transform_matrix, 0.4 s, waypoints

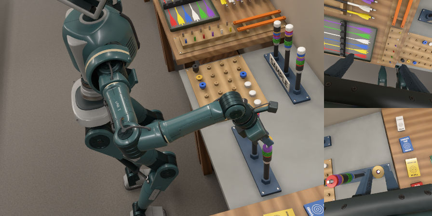R 460 -568 1027, 49 0 -87, 0 -100 0, 28. L 507 303 1176, 0 0 -100, 0 -100 0, 110. Base. Camera 139 -1327 2049, 3 70 -72, 97 -20 -16
right matrix: 0.873 0.002 0.487 0.460 0.000 -1.000 0.003 -0.568 0.487 -0.003 -0.873 1.027; gripper: 0.028
left matrix: 1.000 0.001 0.001 0.507 0.001 -1.000 0.000 0.303 0.001 0.000 -1.000 1.176; gripper: 0.110
base: 0.000 0.000 0.000

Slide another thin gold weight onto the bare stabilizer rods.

right matrix: 0.874 0.002 0.487 0.461 0.000 -1.000 0.003 -0.568 0.487 -0.003 -0.874 1.019; gripper: 0.017
left matrix: 1.000 0.001 0.001 0.508 0.001 -1.000 0.000 0.303 0.001 0.000 -1.000 1.176
